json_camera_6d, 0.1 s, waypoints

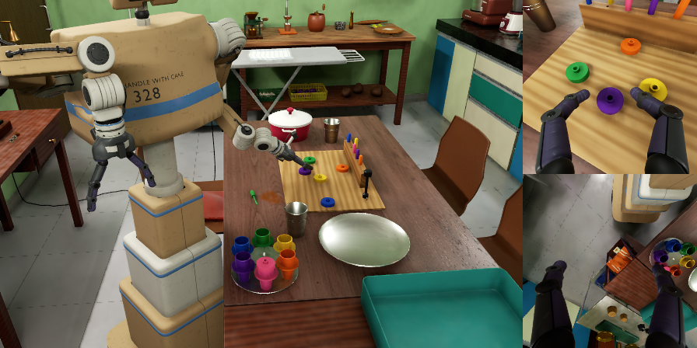R -311 43 1028, 2 88 48, 74 -34 59, 126, tips 0 -74 146, 0 74 147. L 170 -42 1815, 70 36 61, 47 42 -78, 61, tips 0 39 146, 0 -39 146. Base. Camera 882, -2 -88 -48
{"right": {"position": [-0.311, 0.043, 1.028], "rotation": [-0.675, -0.341, 0.654, 0.737, -0.336, 0.586], "gripper": 0.126, "thumb": [0.000, -0.074, 0.146], "index": [0.000, 0.074, 0.147]}, "left": {"position": [0.170, -0.042, 1.815], "rotation": [0.534, -0.836, -0.128, 0.468, 0.418, -0.779], "gripper": 0.061, "thumb": [0.000, 0.039, 0.146], "index": [0.000, -0.039, 0.146]}, "base": [0.000, 0.000, 0.000]}

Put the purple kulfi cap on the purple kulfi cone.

{"right": {"position": [-0.311, 0.043, 1.027], "rotation": [-0.675, -0.340, 0.655, 0.737, -0.336, 0.586], "gripper": 0.126, "thumb": [0.000, -0.074, 0.146], "index": [0.000, 0.074, 0.147]}, "left": {"position": [0.170, -0.021, 1.826], "rotation": [0.534, -0.836, -0.127, 0.468, 0.418, -0.779], "gripper": 0.060, "thumb": [0.000, 0.039, 0.147], "index": [0.000, -0.039, 0.146]}, "base": [0.001, 0.000, -0.001]}
